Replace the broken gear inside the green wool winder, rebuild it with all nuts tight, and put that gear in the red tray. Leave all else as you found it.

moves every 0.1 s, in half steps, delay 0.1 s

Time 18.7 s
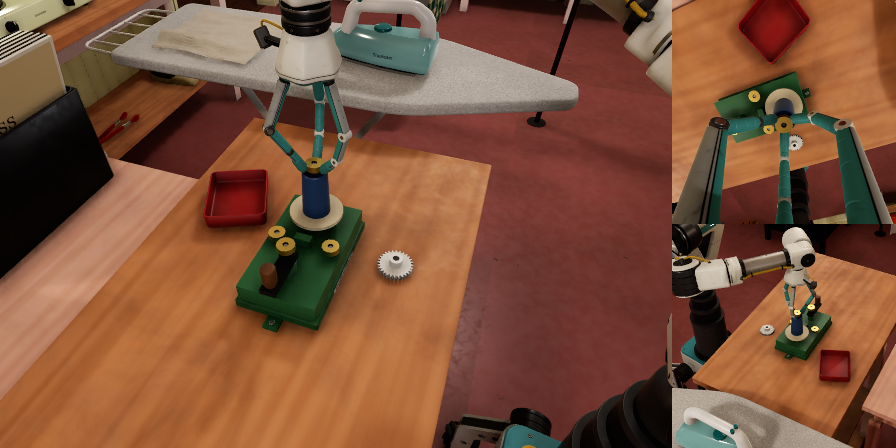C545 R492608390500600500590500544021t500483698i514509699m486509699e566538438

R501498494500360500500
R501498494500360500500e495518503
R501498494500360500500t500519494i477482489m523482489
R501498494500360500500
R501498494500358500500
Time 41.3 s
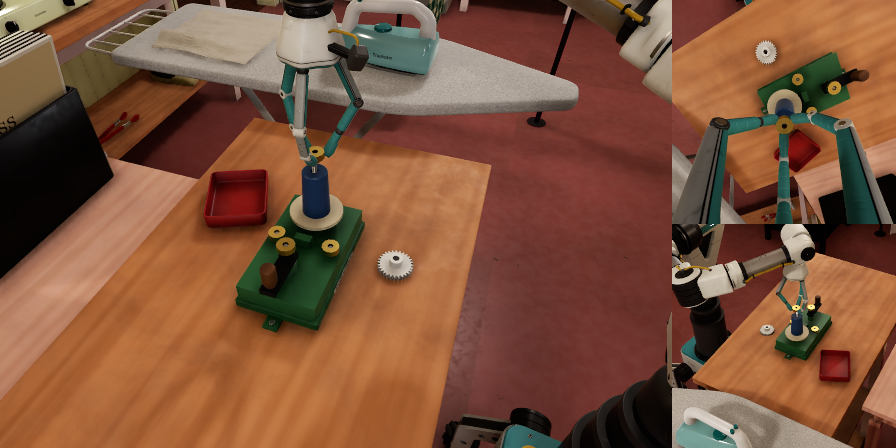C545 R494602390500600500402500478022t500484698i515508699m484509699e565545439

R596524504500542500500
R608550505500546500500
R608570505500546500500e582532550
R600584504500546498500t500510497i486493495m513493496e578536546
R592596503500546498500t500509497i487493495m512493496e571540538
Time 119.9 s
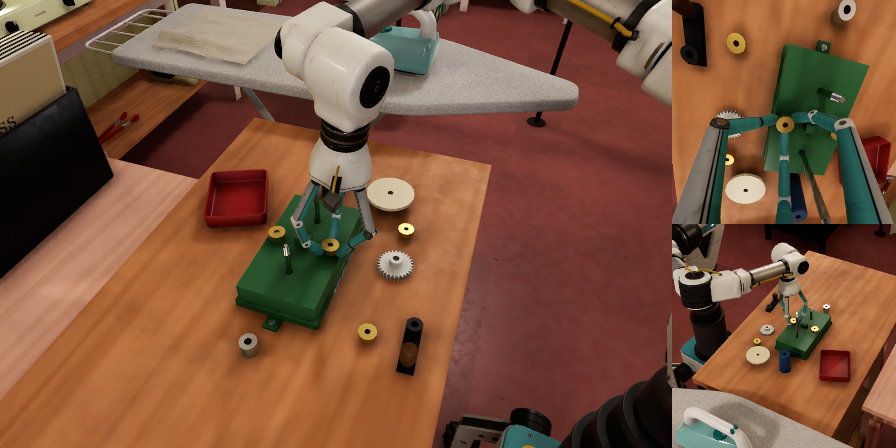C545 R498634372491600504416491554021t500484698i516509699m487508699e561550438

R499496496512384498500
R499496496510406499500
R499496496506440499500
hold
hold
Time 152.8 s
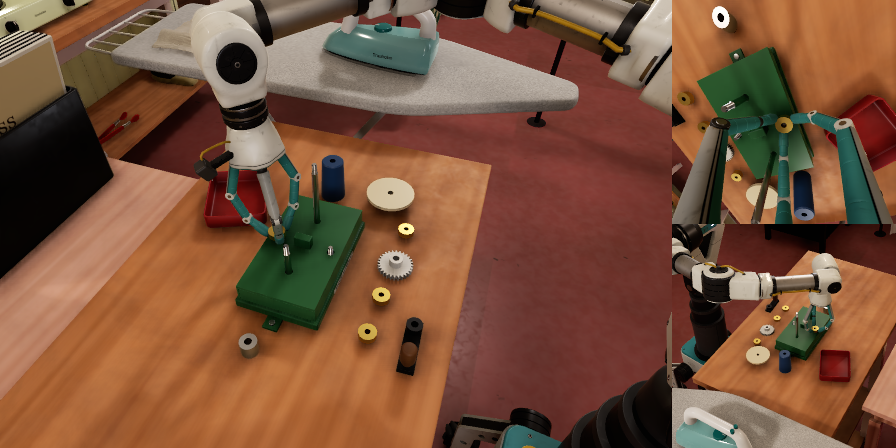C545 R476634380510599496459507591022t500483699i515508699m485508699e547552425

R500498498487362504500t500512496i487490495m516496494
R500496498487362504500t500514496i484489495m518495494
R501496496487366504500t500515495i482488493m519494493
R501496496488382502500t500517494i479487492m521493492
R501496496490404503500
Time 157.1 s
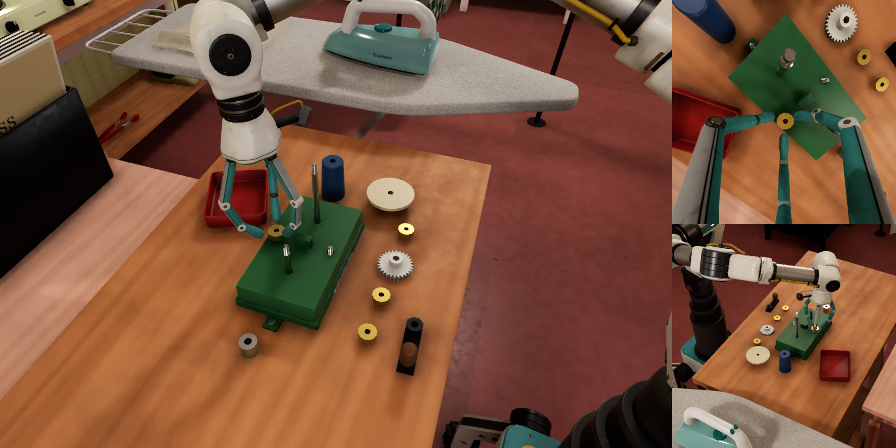C545 R475632381509599496487497401035t500477700i521512699m479512699e548536419

R505512497502514498500
hold
hold
hold
hold
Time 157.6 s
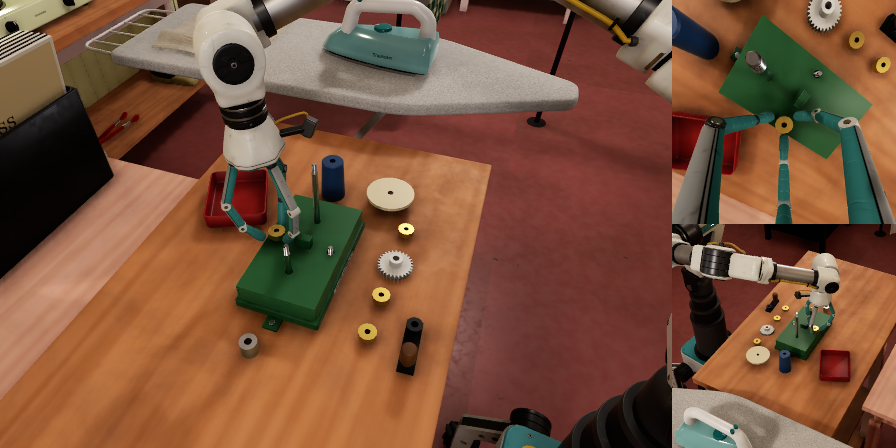C545 R476634380510599497474499404035t500477700i521512699m479512699e547536419

Rt500505500i495498500m504498500
R500498498500496500500i491495500m509495500
R500498498498488502500t500505500i496498500m504498500
R500498498498472502500t500505500m504498500
R502500498493436503500t500503499i495497498m504498499
R503500496492402503500t500508497i486491495m512493496
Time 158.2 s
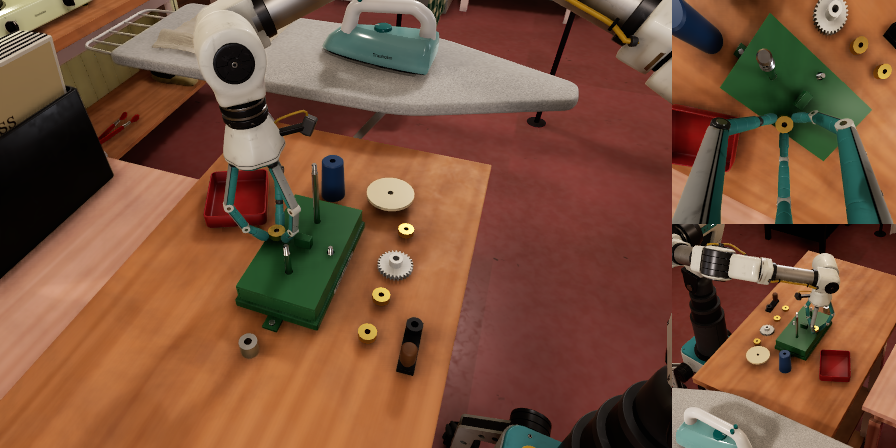C545 R476634380510599496483498401025t500482700i517510700m484509700e547537419

R503500496487378504500t500514495i479487492m520489492
R500498498487368504500t500516494i479486491m522489491
R500498498487366506500
R500498498487366506500e497524508
R501496496487366506500i480485491
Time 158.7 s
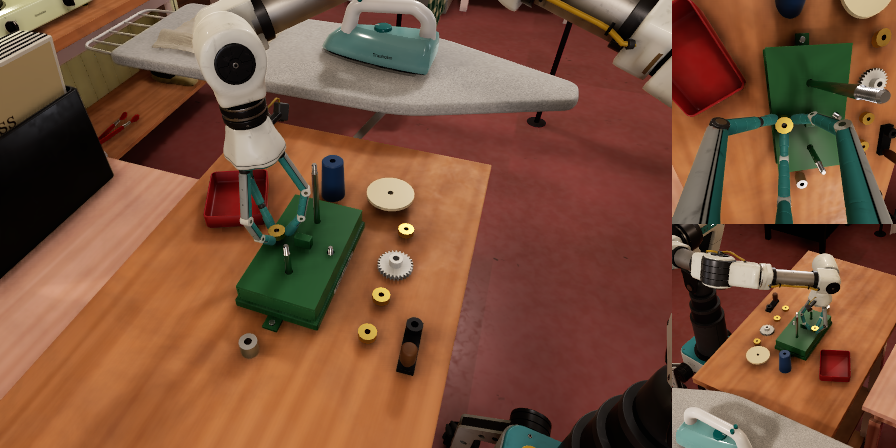C545 R476634380510599496566491425021t500484698i514510699m485509699e547542422

R501496496487364504500
R501496496487364504500
R500498498487364504500
R500498498485366506500
R503496496485366506500e497520506
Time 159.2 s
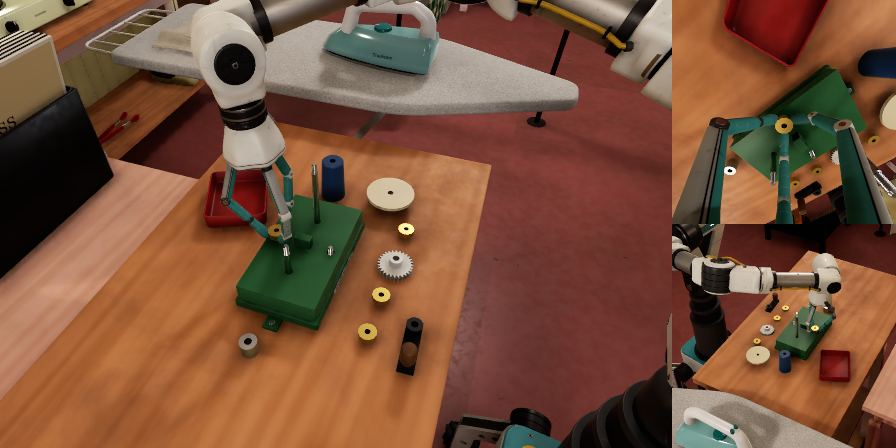C545 R476634380510599497598491515021t500484698i514510699m485509699e547546423

R501498496485366504500t500514496i482485492m522488491
R501496496487364504500
R501496496487364504500
R503496496487364506500
R503498496485366504500e499518504
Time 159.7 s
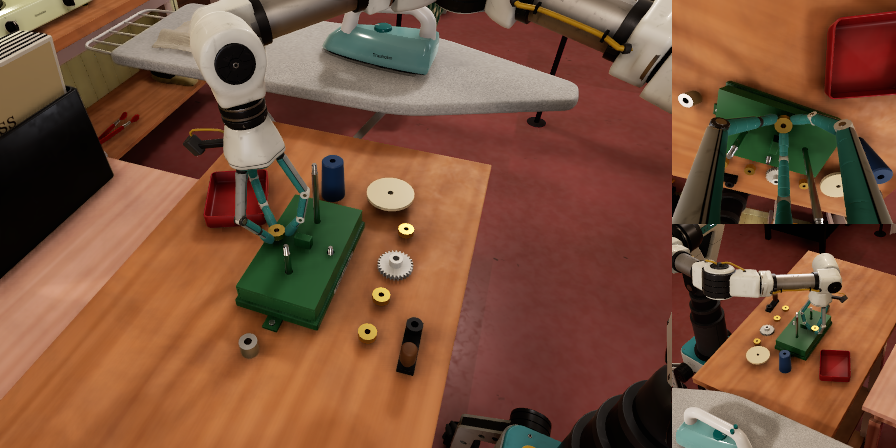C545 R476634380510599497542499591021t500483699i513509698m485508700e547550424

R503498496485366504500t500515495i483485493m523490490
R501498496485364504500
R501498496487364504500
R503498496487364504500
R503496496487370504500
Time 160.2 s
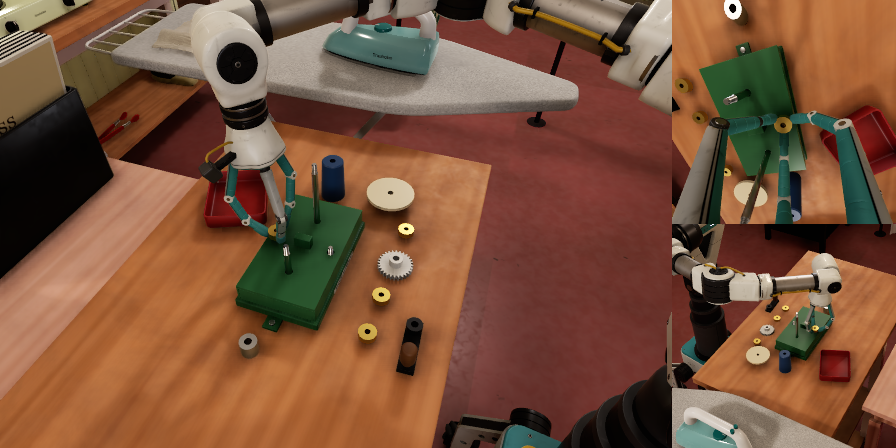C545 R476634380509600497448508585021t500482699i514508698m486509699e547553425

R503494496490394503500t500516495m521489491e498508500
R503492496492422501500
R503494496496452499500i479488492m518487492
R503494496498474500500
R503494496498488500500m517486492
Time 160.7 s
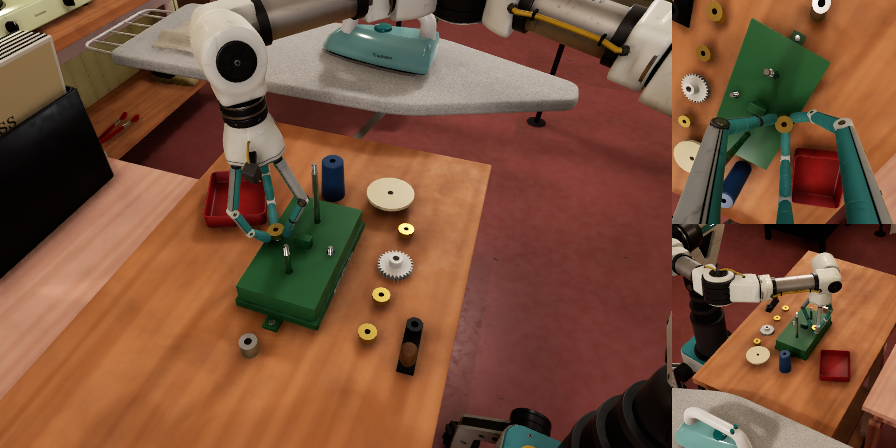C545 R476633380510599497407510536021t500483699i516508699m488510699e547555426

hold
hold
hold
R503484496
R500472498t500515495i480488492m517485492
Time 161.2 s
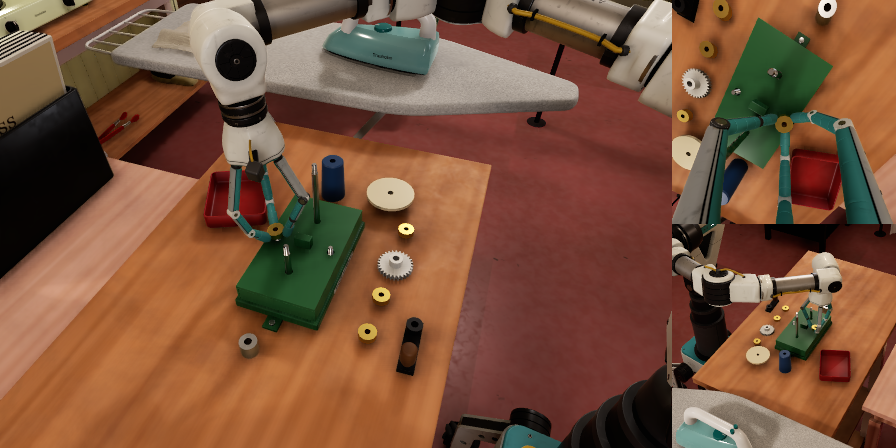C545 R476633380510599496406510533021t500483699i516508699m487509699e547555426

R492464497501500504500
R480468497501500508500t500515495m516486492
R458486496501502510500
R440508497500502512500
R424534495500502512500
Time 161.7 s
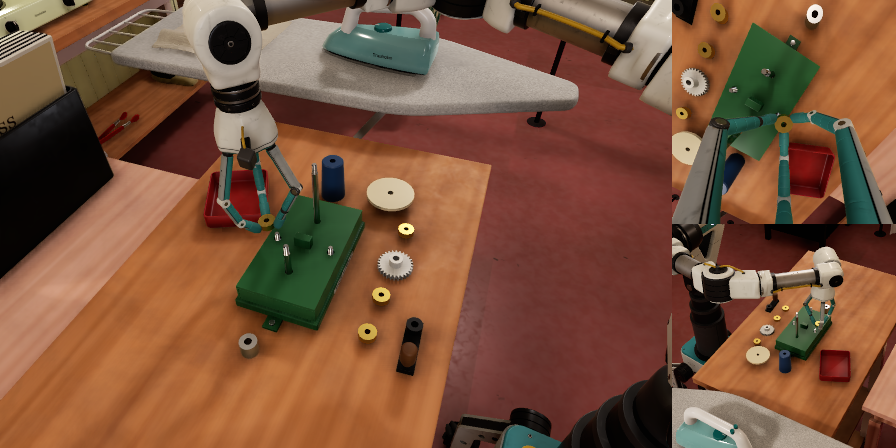C545 R471628380506600496406507533021t500482699i515508699m486508699e547552425

R416552496500500514500
R420562495502500514500
R432564496502500514500
R450556497502500512500
R468548497500500512500
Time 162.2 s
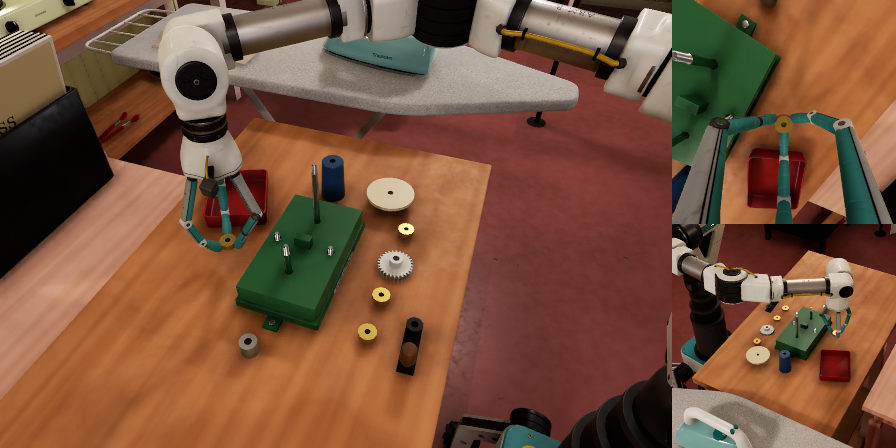C545 R454640379497600497406498533021t500482699i515508699m486508699e540559417

R484536498
R494524497
R501512496
hold
hold
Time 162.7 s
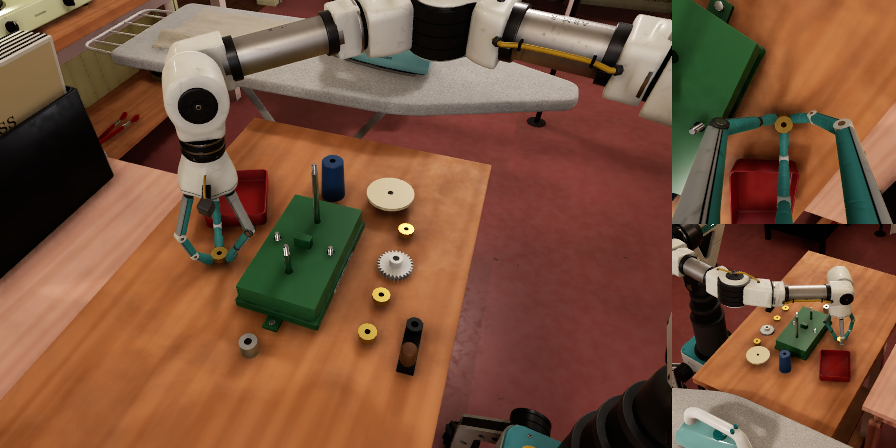C545 R451646379492600496406494533021t500483699i515508699m486508699e539564416

Rt500511497i486492495m513490495
Rt500504499i495497499m504497499
Rt500499500i501500500m499500500
R502496498500498500500t500498500i501500500m499500500
R502484498t500498500i502500500m499500500
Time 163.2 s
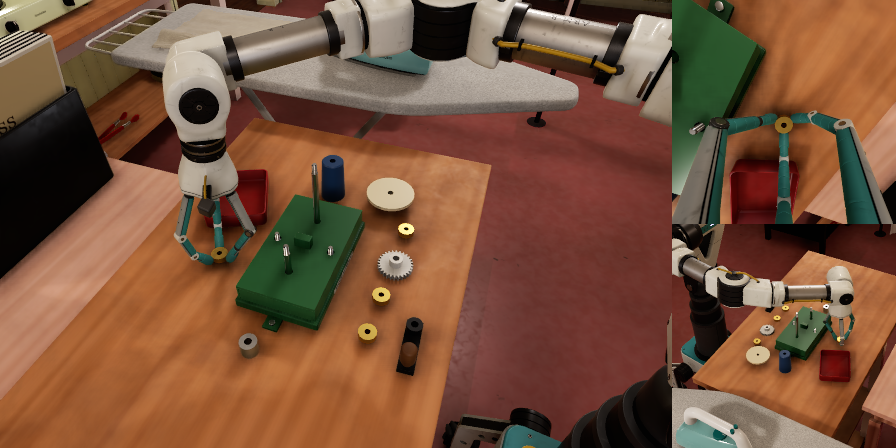C545 R451646379492600496406494533024t500481699i516509700m484509699e539564416

R504468499t500498500i502501500m499501500
R517446496502500498500t500496500i505503500m496503500
R535434493503502496500t500496500
R562426491m496502500
R587428488503502494500e540450546
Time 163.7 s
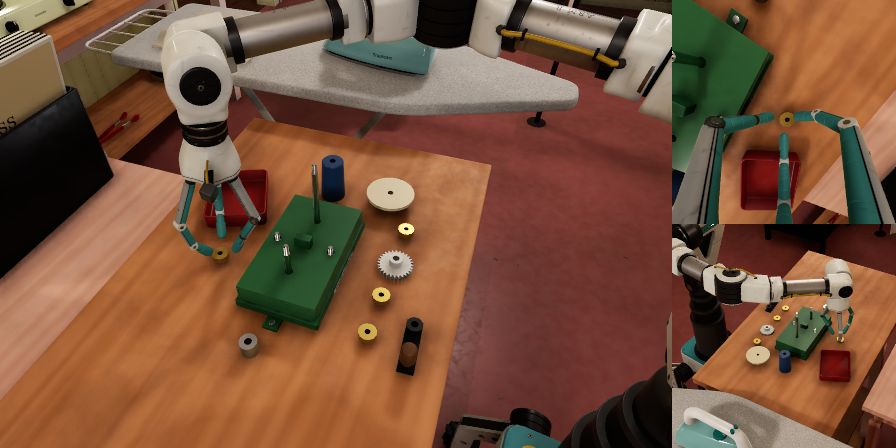C545 R454638379493600497406495533035t500476699i521512700m480512699e540560417

R605434487e549448553
R613444486503502492500
R611460486501502492500
R603476486501502492500
R584498490501502492500
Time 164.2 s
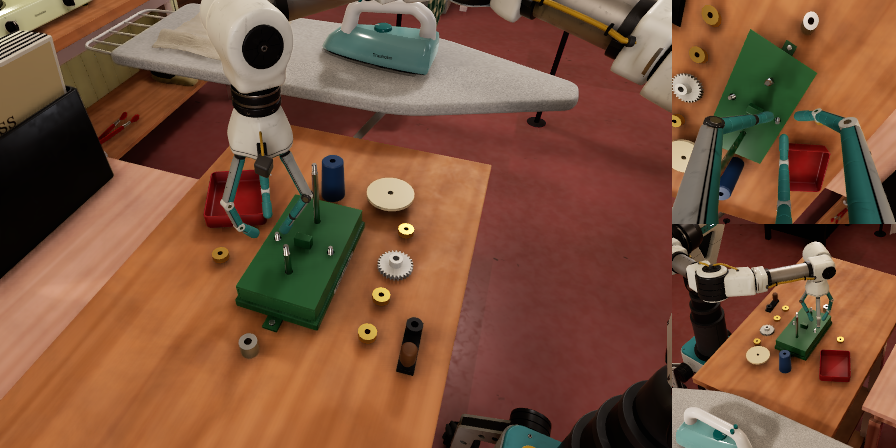C545 R476626377496600499406497534036t500476699i521512700m479512699e551549428

R566516491
R539532493503500494500
R521542495
R507538497
R503530496
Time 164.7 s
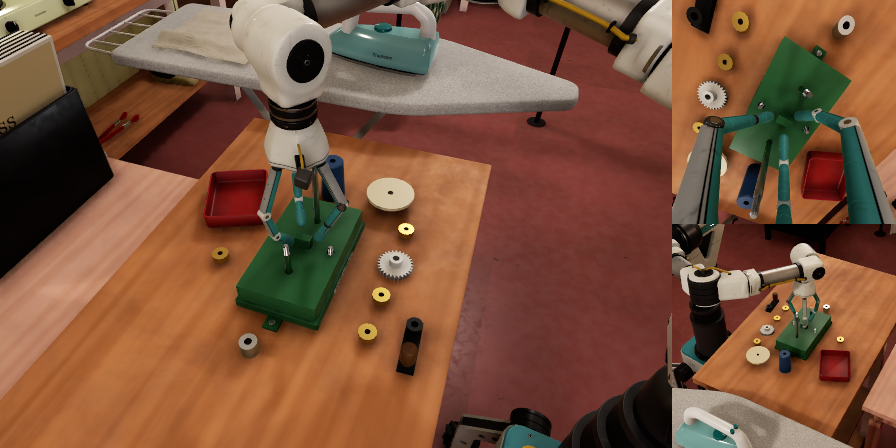C545 R487631376500600500406500535036t500476699i521512700m479512699e555550433

R500516498
hold
hold
hold
hold
Rt500509501i482490496m520489495
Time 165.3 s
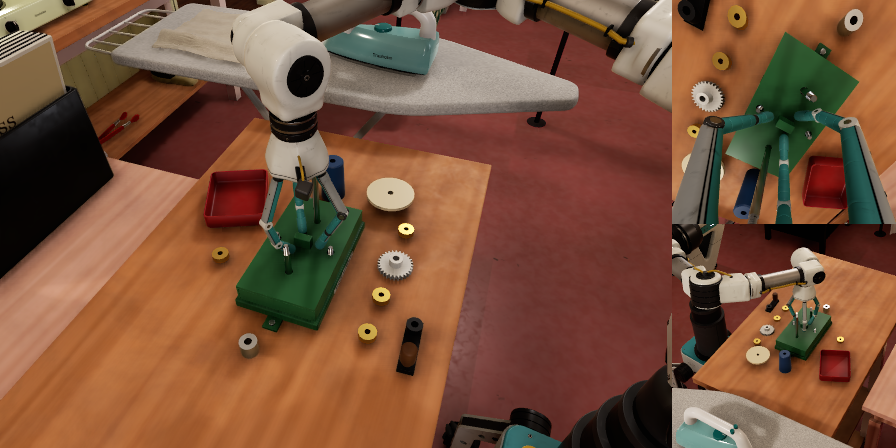C545 R487635376500600500406500535036t500476699i521512700m479512699e555552433

Ri478487492m522487492
Rt500507500i478487491m522488491
Rt500505499i478489490m522489490
Rt500508497
Rt500511497i478491491
Rt500514496m521491491
Rt500516496
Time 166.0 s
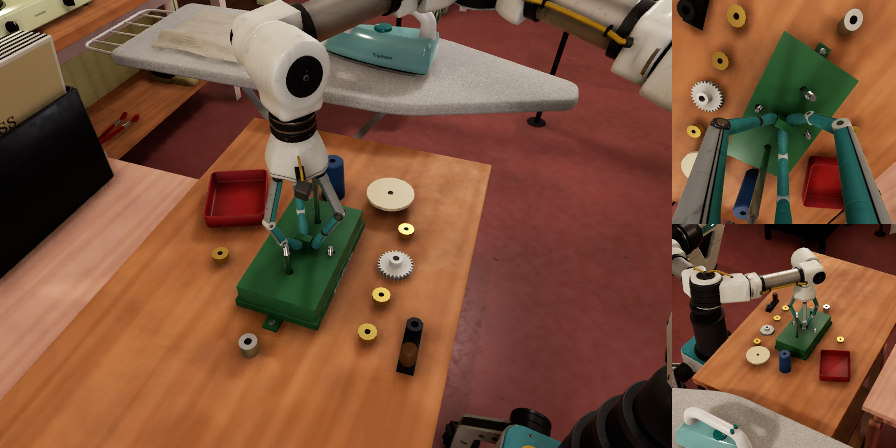C545 R487635376500600500406500535015t500482700i511504697m490504696e555552433

Rt500518495
hold
hold
R500486498
R500474498
R501462496
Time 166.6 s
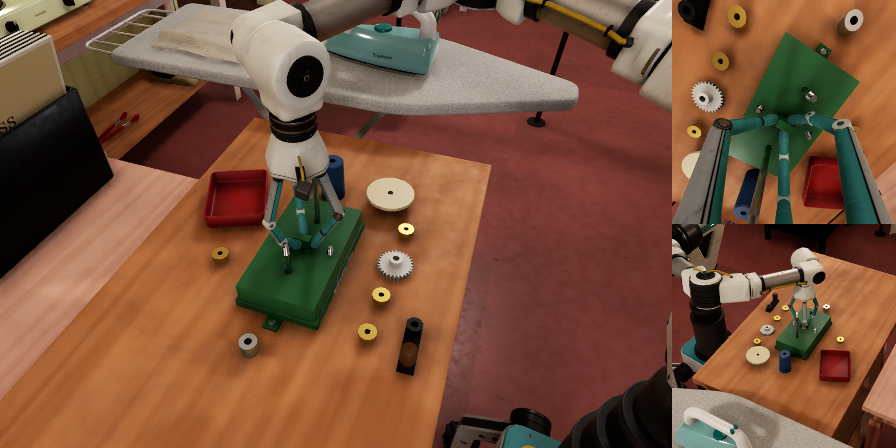C545 R487635376500600500406500535014t500484700i511506697m490505697e555552433

R503456496
R502452498
R500452498
R500452498e506476499
R501454496
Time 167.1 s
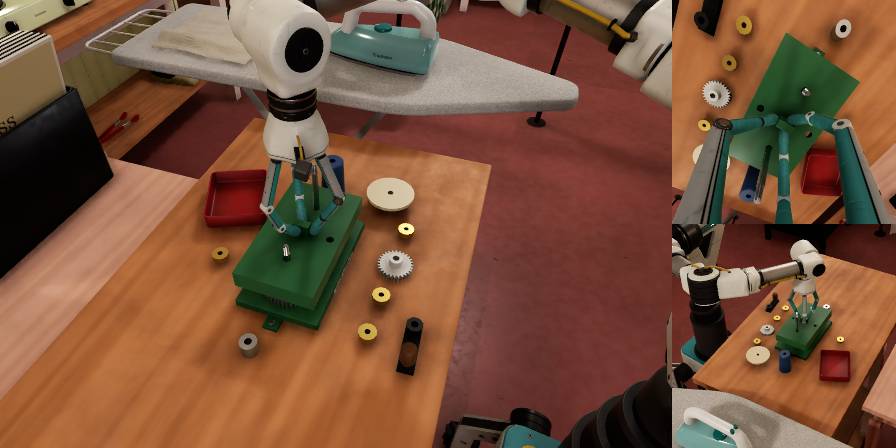C545 R487626376500600500406500535014t500484700i511506697m490505697e556549433

R501454496
R501454496
R500454498
R502454498
R503454496
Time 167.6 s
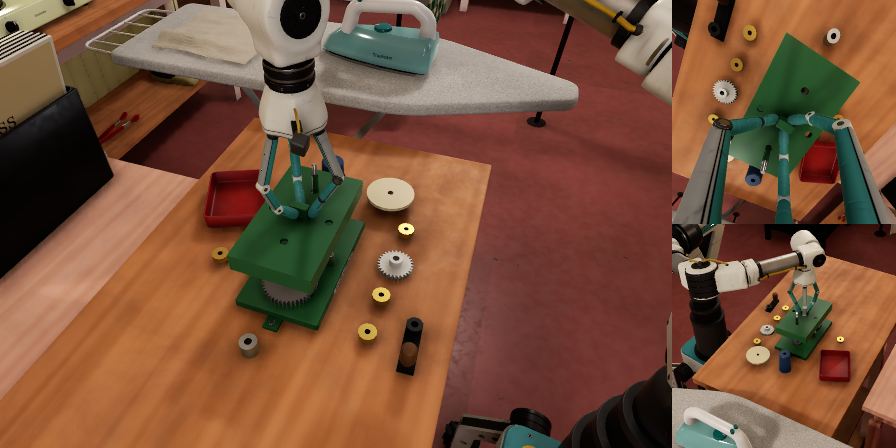C545 R487617376500600500406500535014t500484700i511506697m490505697e556544432

R503452496
R500452498
R500454498
R500456498
R501454496
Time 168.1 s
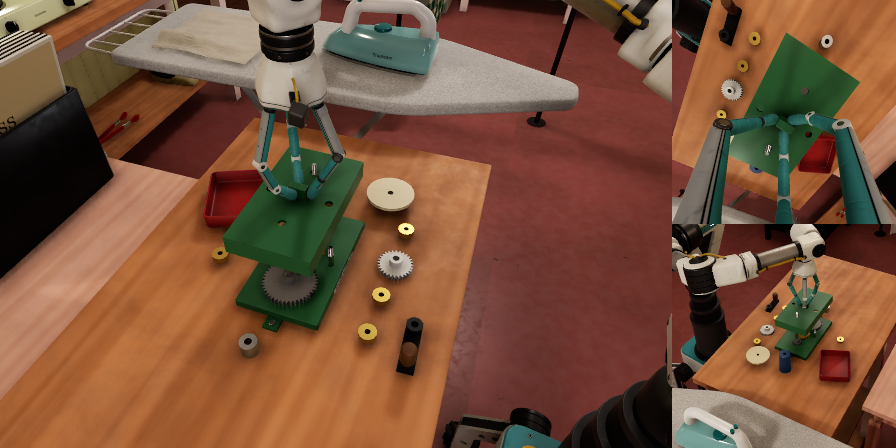C545 R487608376500600500406500535014t500484700i511506697m490505697e557540431

R501452496
R503452496
R502452498e505480495
R503452494e503478492
R502450484e500476488
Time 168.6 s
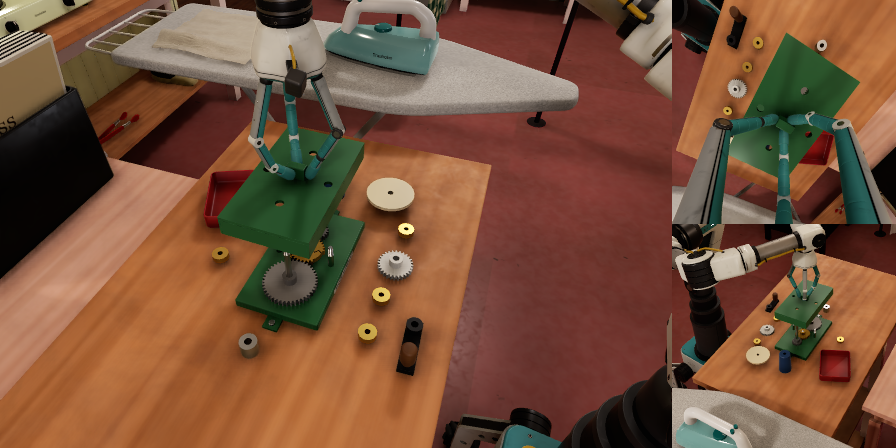C545 R487599376500600500406500535014t500484700i511506697m490505697e557536430

R501450468e495474481
R500460441
R502474417
R503494397
R504508389
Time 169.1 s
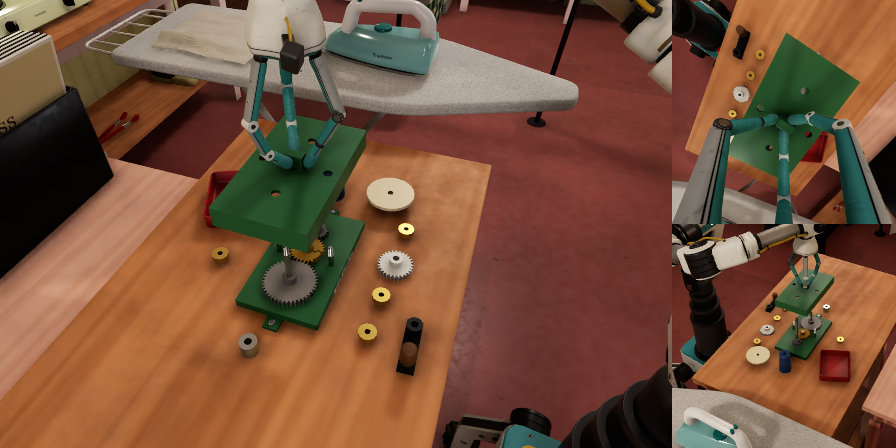C545 R487590368500600500406500535014t500484700i511506697m490505697e555530424

R504520387
R504530387
R503540391498500502500e458508443
R503546393
R503552397
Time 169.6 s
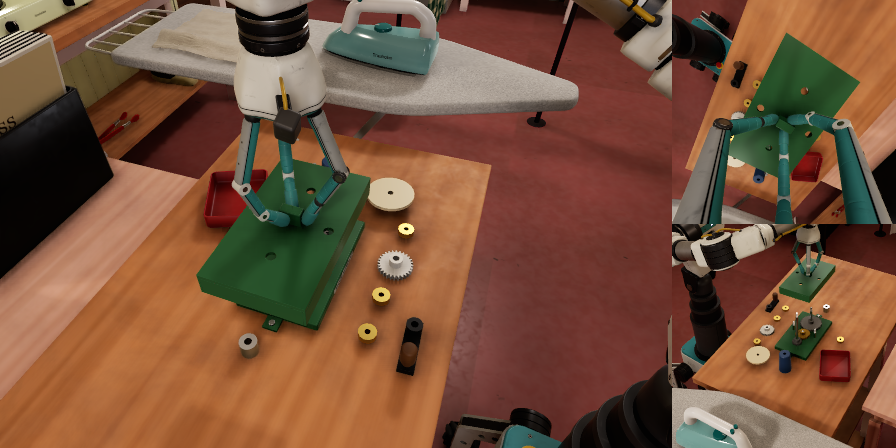C545 R488595346500600501406500534014t500484700i511506697m490505697e545530412

R502556399
R504562402
R503566406
R505572412
R502578417
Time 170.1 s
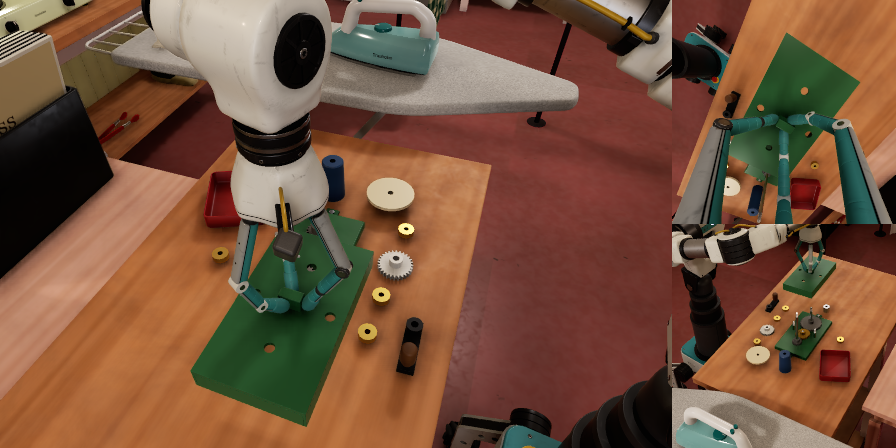C545 R488608325500600500406500535014t500484700i511506697m490505697e537535399

R503584426
R501588434
R503586448e477542462
R503582462
R503570476
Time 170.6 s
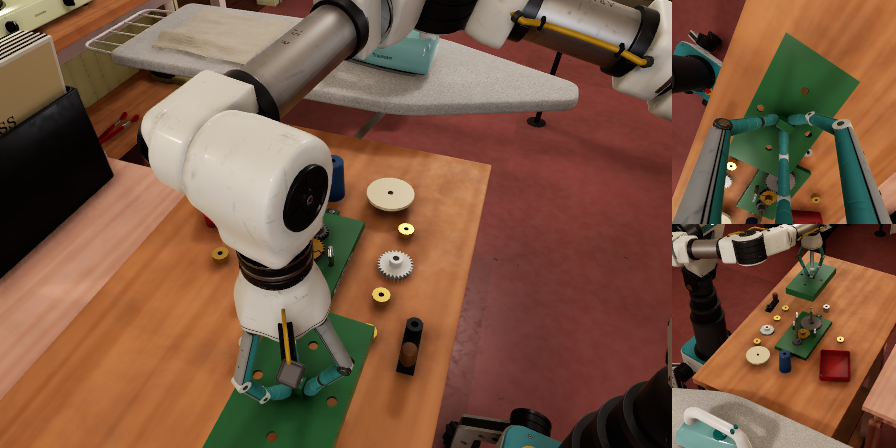C545 R488626310500600500406500535014t500484700i511506697m490505697e530544388

R502558486
R501542492
R501528496
hold
hold
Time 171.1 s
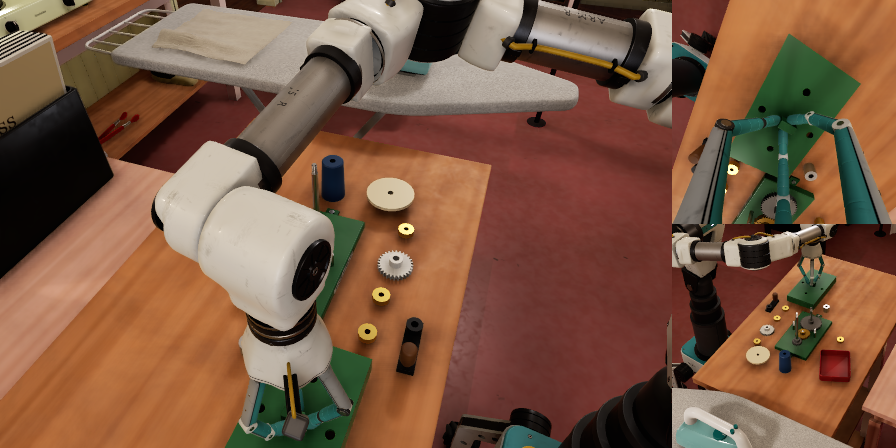C545 R489638307500600500406500534011t500488699i511505697m490504697e528549385

hold
hold
Rt500498500i489495496m511495496
Rt500501500i500500501m500500501
Rt500499500i501501500m499501500
R502494498i501502500m499502500
